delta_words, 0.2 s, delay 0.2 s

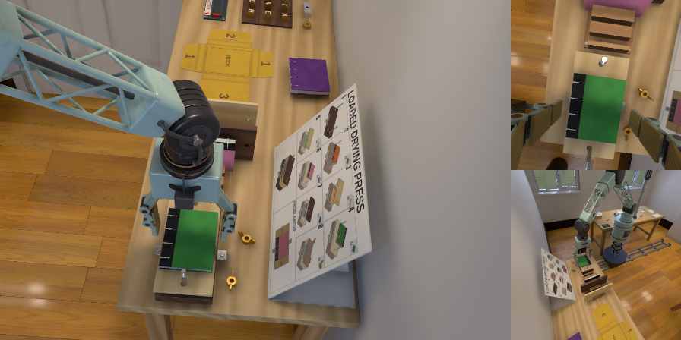R -52 884 496, 0 100 0, 100 0 -4, 128. Base. Camera 995, 8 80 59, 100 -10 0

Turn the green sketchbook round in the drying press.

R left 1 down 2 near 1 tipaway 0 B500500500
